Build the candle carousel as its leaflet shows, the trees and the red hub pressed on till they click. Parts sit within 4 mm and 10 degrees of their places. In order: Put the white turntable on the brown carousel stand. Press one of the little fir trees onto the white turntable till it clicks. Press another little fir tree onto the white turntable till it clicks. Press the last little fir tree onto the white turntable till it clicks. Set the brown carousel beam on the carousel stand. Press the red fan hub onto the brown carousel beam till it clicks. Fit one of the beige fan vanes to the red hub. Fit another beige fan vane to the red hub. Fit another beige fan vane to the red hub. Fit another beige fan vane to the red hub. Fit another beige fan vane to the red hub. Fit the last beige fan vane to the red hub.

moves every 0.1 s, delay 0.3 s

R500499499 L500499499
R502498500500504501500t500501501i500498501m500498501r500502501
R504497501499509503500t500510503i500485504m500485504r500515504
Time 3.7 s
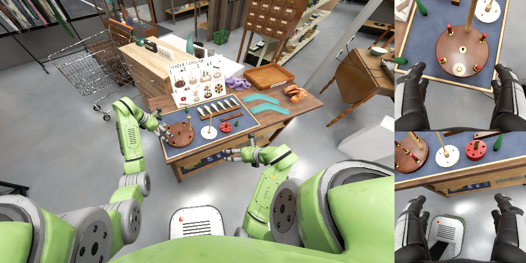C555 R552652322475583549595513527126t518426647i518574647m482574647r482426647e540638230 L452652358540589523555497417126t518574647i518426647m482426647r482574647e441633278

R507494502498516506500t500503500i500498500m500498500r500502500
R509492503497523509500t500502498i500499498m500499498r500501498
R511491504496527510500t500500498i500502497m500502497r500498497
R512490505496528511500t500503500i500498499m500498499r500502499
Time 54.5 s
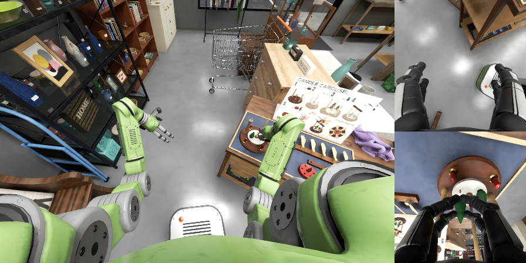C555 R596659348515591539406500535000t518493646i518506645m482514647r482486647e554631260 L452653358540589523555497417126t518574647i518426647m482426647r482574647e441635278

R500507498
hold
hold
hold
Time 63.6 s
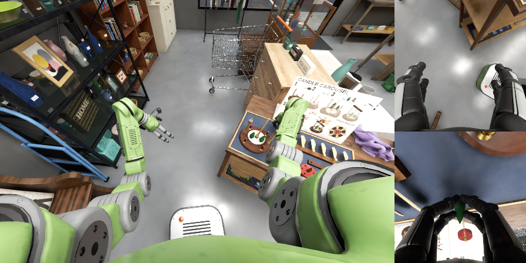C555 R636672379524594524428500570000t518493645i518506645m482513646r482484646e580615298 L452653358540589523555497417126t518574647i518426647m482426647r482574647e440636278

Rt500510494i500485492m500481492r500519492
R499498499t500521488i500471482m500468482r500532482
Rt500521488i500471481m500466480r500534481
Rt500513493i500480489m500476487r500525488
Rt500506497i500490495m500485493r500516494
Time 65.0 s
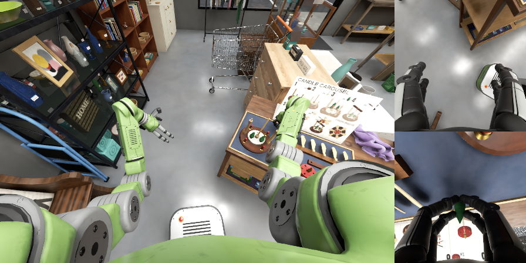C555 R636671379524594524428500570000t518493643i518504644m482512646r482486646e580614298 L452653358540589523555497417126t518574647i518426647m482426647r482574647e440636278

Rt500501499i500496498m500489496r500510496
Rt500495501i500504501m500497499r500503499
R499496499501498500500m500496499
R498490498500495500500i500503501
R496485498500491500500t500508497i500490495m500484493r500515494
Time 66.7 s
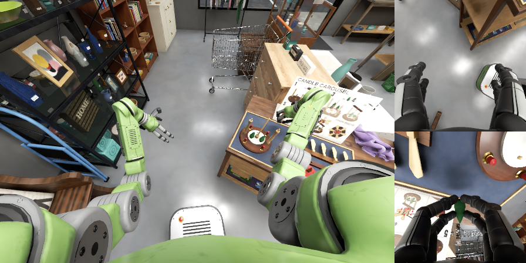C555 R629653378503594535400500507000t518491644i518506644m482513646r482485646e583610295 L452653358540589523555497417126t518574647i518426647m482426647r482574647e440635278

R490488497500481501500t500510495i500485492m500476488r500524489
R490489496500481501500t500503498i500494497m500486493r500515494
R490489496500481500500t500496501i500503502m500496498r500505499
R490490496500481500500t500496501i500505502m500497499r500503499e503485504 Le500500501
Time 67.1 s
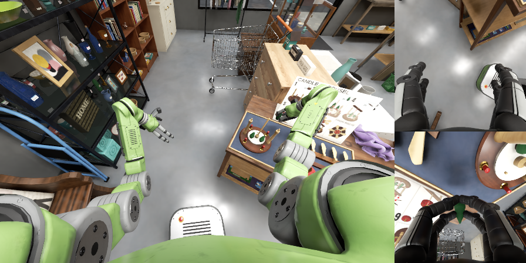C555 R625649377493594534402500478000t518494643i518504643m482512646r482486646e585607295 L452653358540589523555497417126t518574647i518426647m482426647r482574647e440635278

R490490496500481500500t500497501i500504502
R490491495500481500500t500507497i500491496m500484494r500515494
R489492496500480500500t500519491i500475485m500470484r500530485
R489493496500481500500t500524486i500467477m500462475r500538476
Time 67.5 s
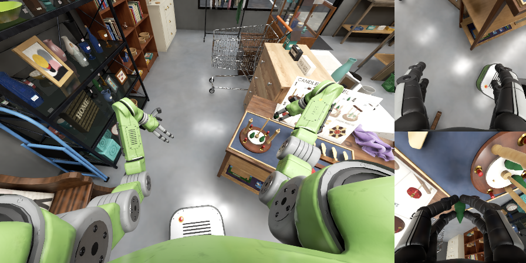C555 R621645376483594530412500452002t518490644i518508645m482513646r482485646e586602296 L452653358540589523555497417126t518574647i518426647m482426647r482574647e440636278

R489493496500481500500t500518490i500475484m500468481r500533482
R489494495499481500500t500510495i500484491m500476488r500524489
R489495495499481500500t500503498i500493497m500486494r500514494
R488496494500481500500t500496501i500503501m500495498r500504498
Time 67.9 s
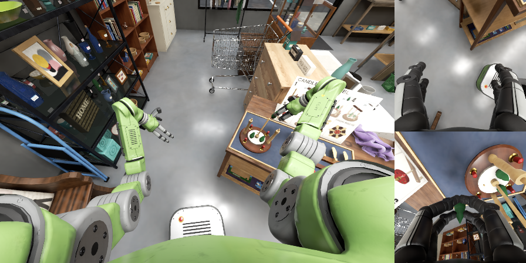C555 R617642374476594525430500429000t518494643i518504643m482512646r482486646e586598298 L452653358540589523555497417126t518574647i518426647m482426647r482574647e440636278

R488497494500481500500t500495501i500505502m500497499r500503499
R488498495500482500500t500497501
R489498495500482500500t500507497i500491496m500485494r500516494
R490500494500483500500t500519491i500475485m500471484r500530485
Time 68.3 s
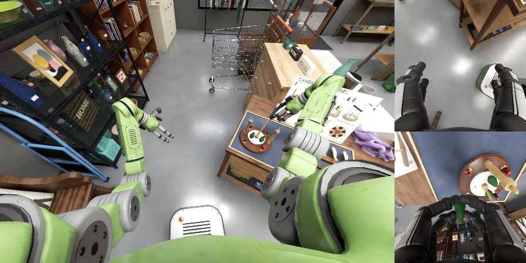C555 R612641372470594516453500412000t518490644i518507644m482513646r482484646e586593300 L452653358540589523555497417126t518574647i518426647m482426647r482574647e440636278

R490501494500484500500t500524486i500467476m500462475r500538476
R490502495500485500500t500517490i500475483m500468480r500532481
R490503495500485500500t500510495i500484491m500476488r500524489e497498506
R490504494500484500500t500503498i500493497m500485494r500514494e497501505
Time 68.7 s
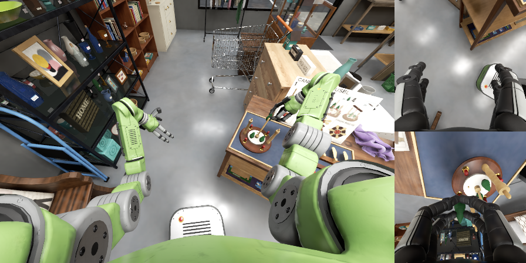C555 R608641370467594508476500403000t518494643i518504643m482512646r482486646e585590301 L452653358540589523555497417126t518574647i518426647m482426647r482574647e440636278

R490507493500484500500t500496502i500503502m500495499r500504499e496502505
R490508494500485500500t500495502i500504502m500497499r500503499e496503505
R491509495500487500500t500497501e496503504
R494509496500491500500t500507497i500491495m500485493r500515494e497502503
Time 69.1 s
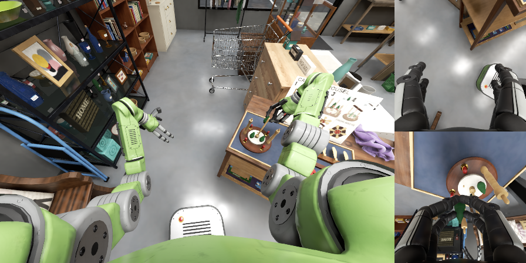C555 R604643368466594500500500400000t518492644i518505644m482512646r482485646e584589303 L452652358540589523555497417126t518574647i518426647m482426647r482574647e440635278

R496509496500495500500t500519490i500475484m500470483r500530484e499503502
R498507497t500524486i500468477m500462475r500538476e499504502
R499504499t500517490i500476484m500468481r500532482e500503502
R499502499t500510494i500485491m500476488r500524488e500502502
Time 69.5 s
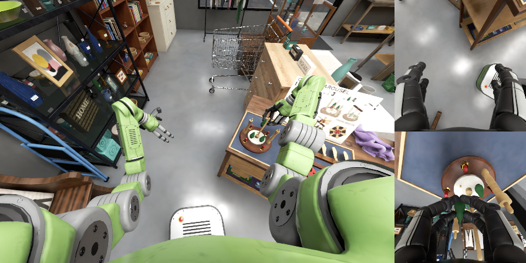C555 R602648367466594495514500401000t518493643i518504643m482512646r482486646e583591303 L452652358540589523555497417126t518574647i518426647m482426647r482574647e440635278

Rt500503498i500494497m500486494r500515494e500501502
Rt500496501i500504502m500496498r500504498
Rt500495501i500505503m500497499r500503499
hold
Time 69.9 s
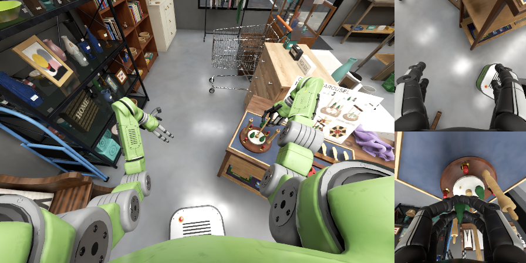C555 R601649367466594495514500401000t518493643i518504643m482512646r482486646e582591303 L452652358540589523555497417126t518574647i518426647m482426647r482574647e440635278

Rt500507497i500491495m500485493r500515494
Rt500519491i500475484m500471484r500530485
Rt500525486i500467476m500462475r500538476
Rt500517490i500476484m500468481r500532482
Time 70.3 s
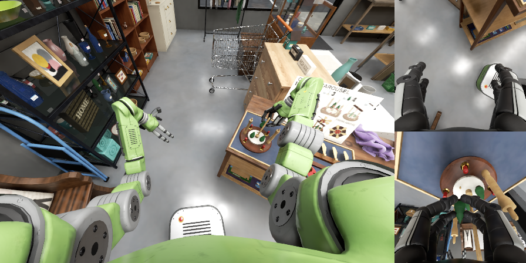C555 R601649367466594495514500401000t518491643i518506644m482513646r482485646e582591303 L452652358540589523555497417126t518574647i518426647m482426647r482574647e440635278

Rt500510495i500484492m500476489r500524489
Rt500503498i500493497m500485494r500514494
Rt500496502i500503502m500495499r500504499
Rt500495502i500505502m500496499r500503499
Ri500504502
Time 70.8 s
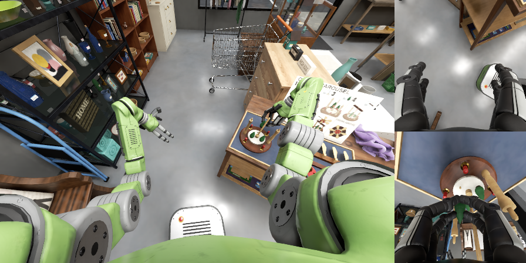C555 R601649367466594495514500401000t518494643i518505643m482512646r482486646e582591303 L452652358540589523555497417126t518574647i518426647m482426647r482574647e440635278

Rt500507497i500491496m500485494r500515494
Rt500519490i500475485m500471484r500530485
Rt500525485i500467476m500462475r500538476
Rt500518490i500475484m500468481r500532482
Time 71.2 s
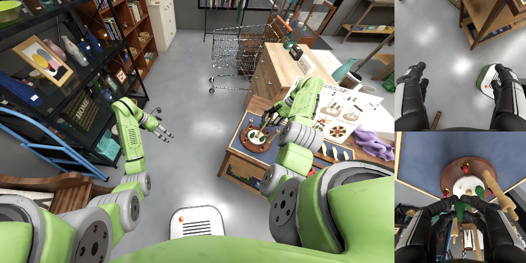C555 R601649367466594495514500401002t518489645i518508645m482513646r482485646e582591303 L452652358540589523555497417126t518574647i518426647m482426647r482574647e440635278

Rt500510495i500484491m500476488r500524489
Rt500503498i500493497m500485494r500514494
Rt500496501i500503502m500495498r500504499
Rt500496501i500505502m500497499r500503499
Rt500497501
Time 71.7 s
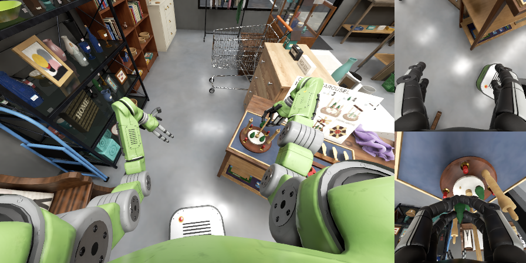C555 R601649367466594495514500401000t518493643i518504643m482512646r482486646e582591303 L452652358540589523555497417126t518574647i518426647m482426647r482574647e440635278

Rt500508497i500489495m500483493r500517493
Rt500519490i500474484m500469483r500531484
Rt500523486i500468477m500462475r500538476
Rt500517490i500477484m500469481r500532482
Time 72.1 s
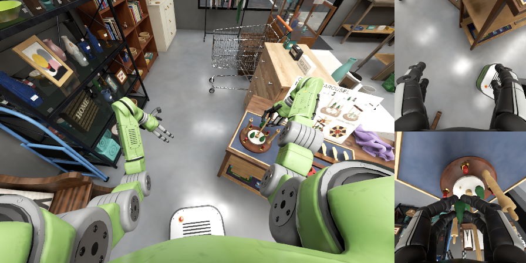C555 R601649367466594495514500401000t518491644i518506644m482513646r482485646e582591303 L452652358540589523555497417126t518574647i518426647m482426647r482574647e440635278

Rt500509495i500486492m500477488r500523489
Rt500502499i500495498m500487494r500514495
Rt500495502i500505503m500497499r500504499
Rr500503499
Rt500497501
Rt500510495i500486492m500480491r500520491
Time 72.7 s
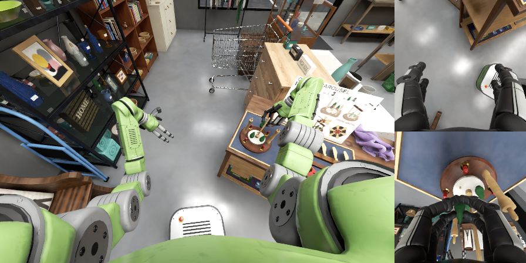C555 R601649367466594495514500401000t518492643i518504643m482512646r482485646e582591303 L452652358540589523555497417126t518574647i518426647m482426647r482574647e440635278

R499504498t500522488i500471480m500467480r500534481
R500512497t500523486i500469477m500462475r500538476
R500519497t500516491i500478486m500469482r500531483
R500522498t500508496i500487493m500478489r500522490
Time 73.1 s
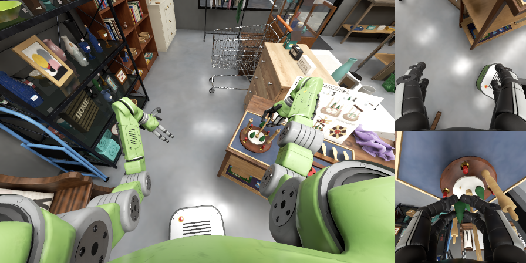C555 R601649367466594495514500401000t518493643i518504643m482512646r482486646e582592303 L452652358540589523555497417126t518574647i518426647m482426647r482574647e440635278

R500520498t500501499i500496499m500487495r500512495
R500515498t500495502i500506503m500497499r500503499
R499510498
R499507498t500497501
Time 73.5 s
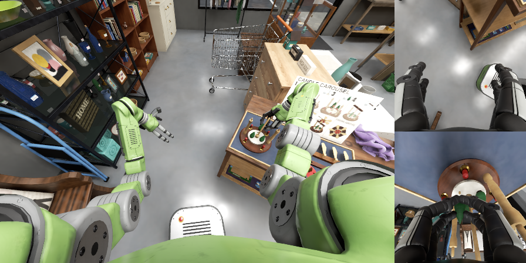C555 R602658366466594495514500401000t518493643i518504643m482512646r482486646e583597303 L452652358540589523555497417126t518574647i518426647m482426647r482574647e440635278

R499504499t500510495i500487493m500482491r500518492
R499501499t500521489i500472482m500468482r500532483
Rt500523486i500468477m500462475r500538476
Rt500515491i500478485m500470482r500531483
